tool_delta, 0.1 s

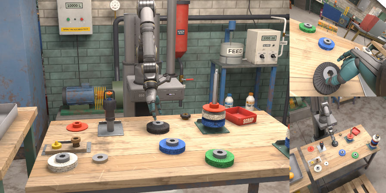R 53 488 1284, 30 95 -11, -34 0 -94, 42, tips 13 2 105, 13 76 105, 5 37 62. Base. Camera 559, 0 30 95, 100 0 0

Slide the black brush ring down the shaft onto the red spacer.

R492499527500500500494t500504500i500495500m500500499 B500500500
